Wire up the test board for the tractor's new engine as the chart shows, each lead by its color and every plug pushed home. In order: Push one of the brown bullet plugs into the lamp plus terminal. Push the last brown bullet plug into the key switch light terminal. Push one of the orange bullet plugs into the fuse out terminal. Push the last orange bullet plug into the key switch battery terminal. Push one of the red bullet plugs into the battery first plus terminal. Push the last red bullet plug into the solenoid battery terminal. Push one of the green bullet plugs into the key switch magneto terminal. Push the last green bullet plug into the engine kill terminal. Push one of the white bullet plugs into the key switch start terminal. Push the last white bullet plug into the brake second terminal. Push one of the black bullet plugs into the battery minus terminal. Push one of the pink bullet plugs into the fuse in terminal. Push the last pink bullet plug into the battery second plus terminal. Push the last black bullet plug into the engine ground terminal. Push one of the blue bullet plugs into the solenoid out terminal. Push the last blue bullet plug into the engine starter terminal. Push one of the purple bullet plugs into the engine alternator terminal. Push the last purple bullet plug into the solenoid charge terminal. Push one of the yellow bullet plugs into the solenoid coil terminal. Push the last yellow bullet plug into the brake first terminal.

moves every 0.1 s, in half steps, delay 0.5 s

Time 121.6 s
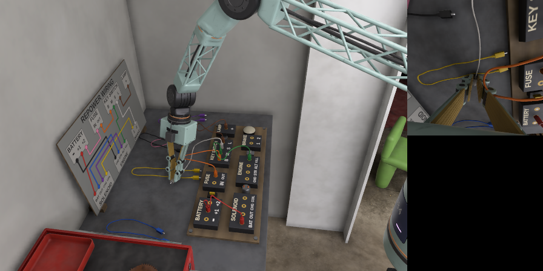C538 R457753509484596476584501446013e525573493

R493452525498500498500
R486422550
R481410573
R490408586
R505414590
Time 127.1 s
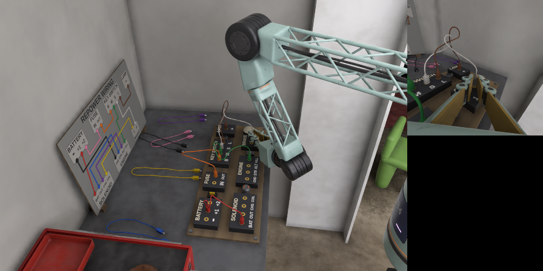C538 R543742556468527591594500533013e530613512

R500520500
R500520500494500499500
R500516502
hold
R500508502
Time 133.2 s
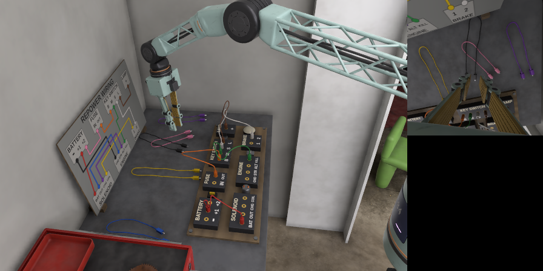C538 R457731566514598490554501584029e529596508

hold
hold
R511510493
R523522487
R525536487500498502500
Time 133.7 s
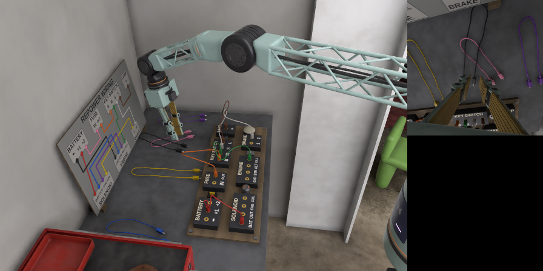C538 R457743566520597489549500587029e527620508

R519542490
R513540492500498500500
R506530497
R500516500
hold
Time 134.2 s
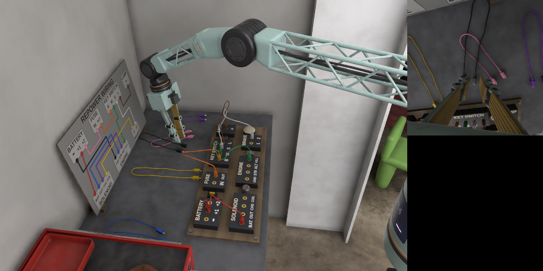C538 R460746564520597489548500588029e527615508

R498504500500500500490
R500504500500500500490
R500504502500500500490
R500504500500500500477
hold
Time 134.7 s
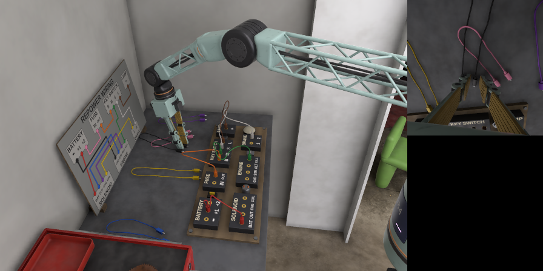C538 R462753563520597489547500588029e527616508

hold
hold
hold
hold
hold
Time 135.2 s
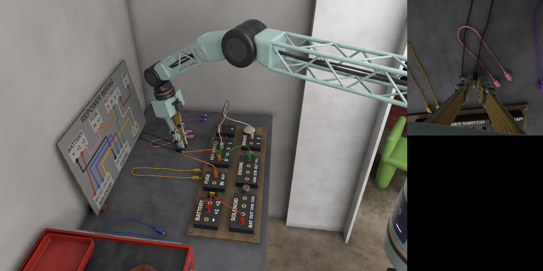C538 R462754563520597489547500588013e527616508

R498480500
R498454500
R496422502500500502500
R494410503500500502500
R486402504502500504500
R480402504503500508500
R474402505503500510500
R474404505505500511500
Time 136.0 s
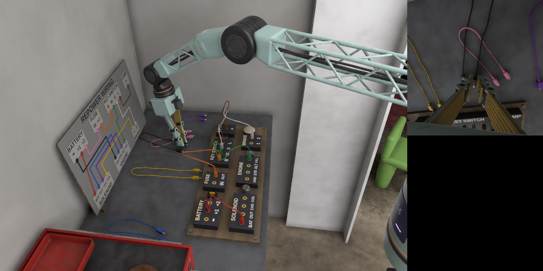C538 R462749563520598490547500588013e527611508

R472404505506500513500
R473402507506500513500
R475404509506500513500
R475406507506500513500
R473404507506500513500
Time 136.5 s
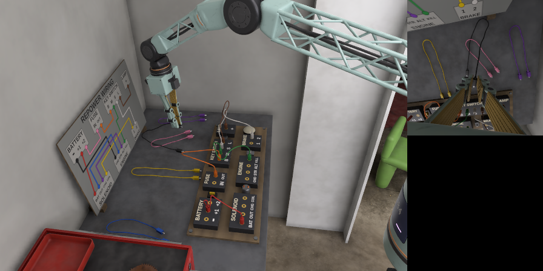C538 R457723564513599493547500588013e530587505

R473402507508500515500
R473404507508500515500
R474404505508500515500
R473404507508500515500
R472406505508500515500
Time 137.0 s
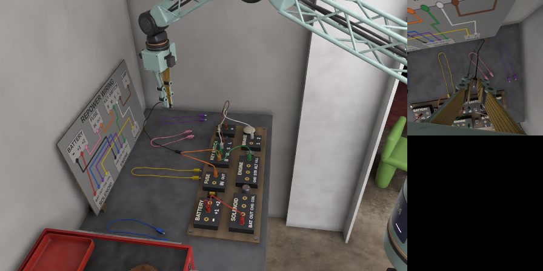C538 R450697566500600499547501588013e535563501

R473404507508500517500
R475404507510500517500
R477404507508500515500
R478406505508500513500
R484420504505500509500
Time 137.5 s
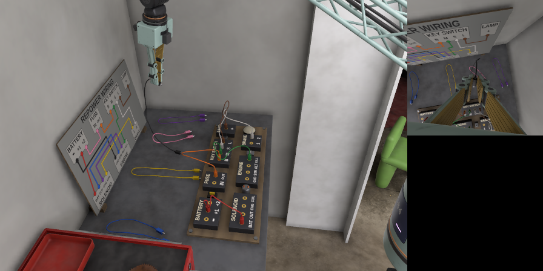C538 R443671568486599507547501588013e541544495

R490430503503500506500
R494448503
R496460502500500502500
R498470500
R500476500
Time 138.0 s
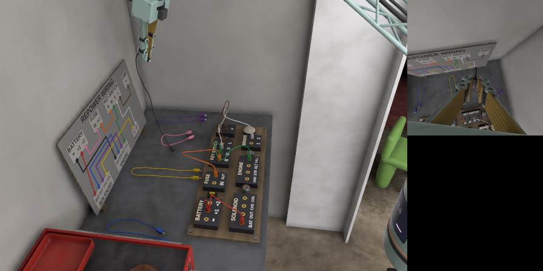C538 R436645570473595514547500588013e548528489

R500488500
hold
hold
R500500500
hold
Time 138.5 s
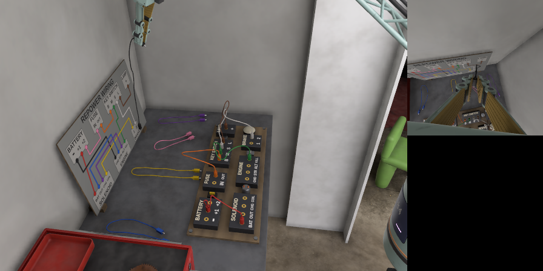C538 R434630570470594516547500588013e551523487

hold
R502498498
hold
hold
hold
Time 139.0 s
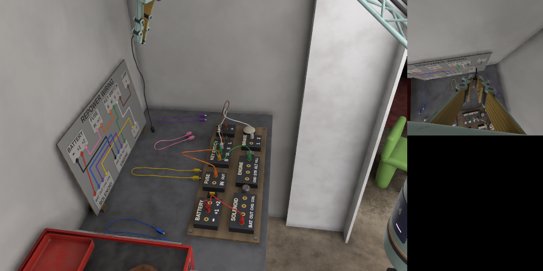C538 R434629570470594516547500588013e551523487

hold
hold
hold
hold
hold
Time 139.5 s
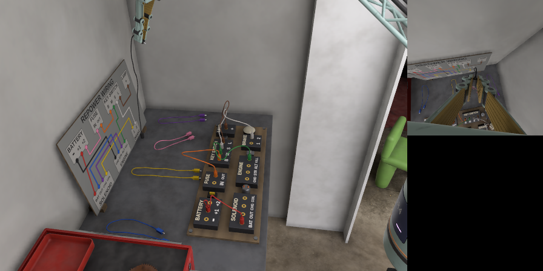C538 R435628570470594516547500588013e552522486

hold
hold
hold
hold
hold
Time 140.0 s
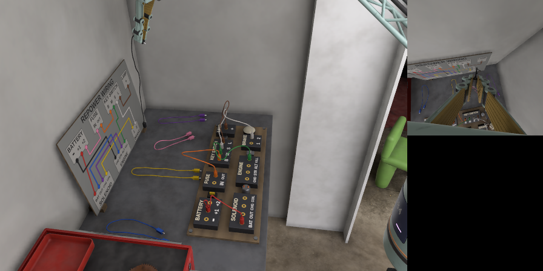C538 R435629570470594516547500588013e552523487

hold
hold
hold
hold
hold
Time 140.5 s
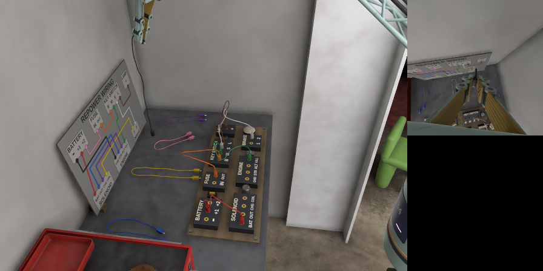C538 R435629570470594516547500588013e552523487

hold
hold
hold
hold
hold
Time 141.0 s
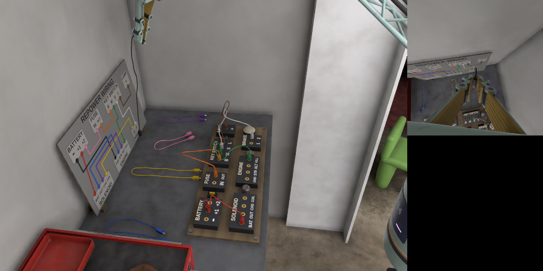C538 R435629570470594516547500588013e552523487

hold
hold
hold
hold
hold
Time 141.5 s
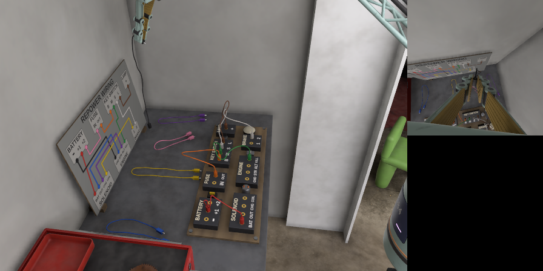C538 R435629570470594516547500588013e552523487

hold
hold
hold
hold
hold
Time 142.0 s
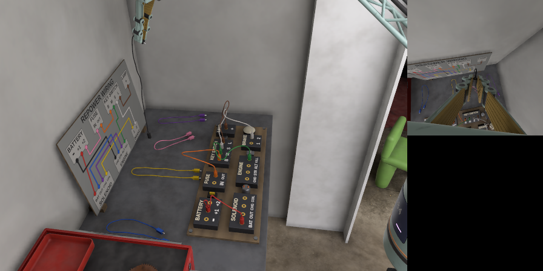C538 R435629570470594516547500588013e552523487

hold
hold
hold
hold
hold
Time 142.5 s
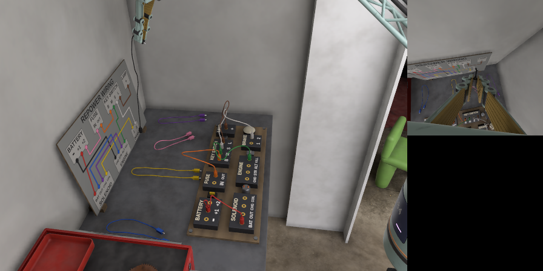C538 R435629570470594516547500588013e552523487

hold
hold
hold
hold
hold
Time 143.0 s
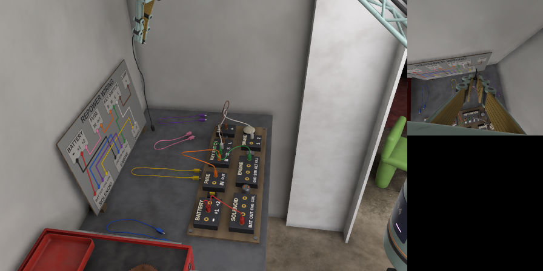C538 R435629570470594516547500588013e552523487

hold
hold
hold
hold
hold
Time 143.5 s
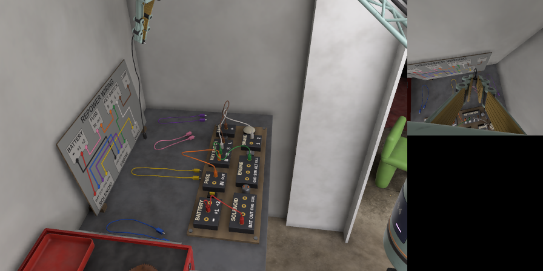C538 R435629570470594516547500588013e552523487

hold
hold
hold
hold
hold
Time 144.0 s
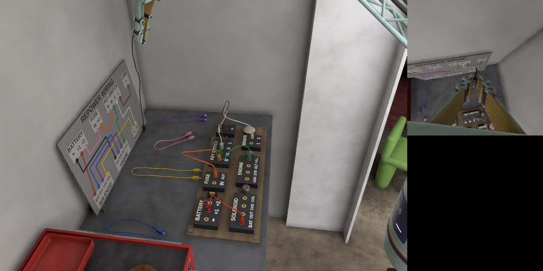C538 R435629570470594516547500588013e552523487

hold
hold
hold
hold
hold
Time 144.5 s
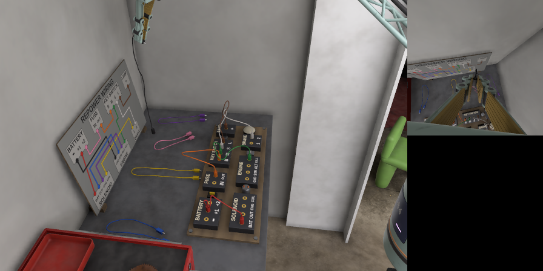C538 R435629570470594516547500588013e552523487

hold
hold
hold
hold
hold
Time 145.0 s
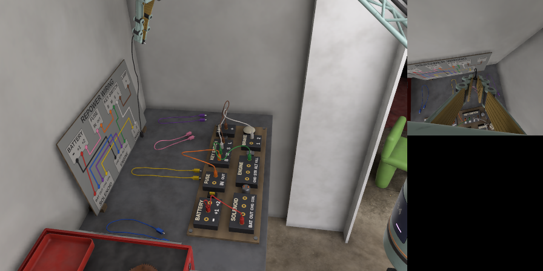C538 R435629570470594516547500588013e552523487

hold
hold
hold
hold
hold
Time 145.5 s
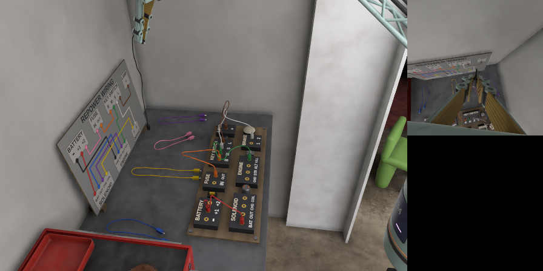C538 R435629570470594516547500588013e552523487

hold
hold
hold
hold
hold
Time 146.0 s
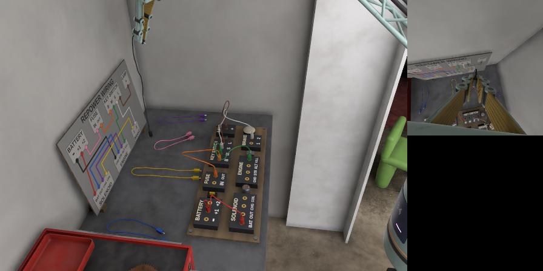C538 R435629570470594516547500588013e552523487

hold
hold
hold
hold
hold
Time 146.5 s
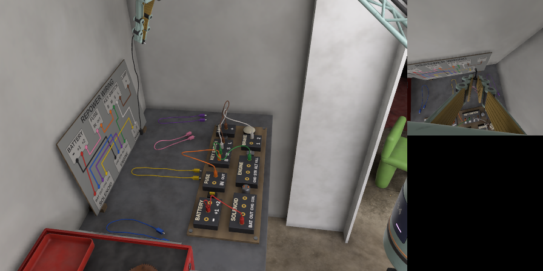C538 R435629570470594516547500588013e552523487

hold
hold
hold
hold
hold
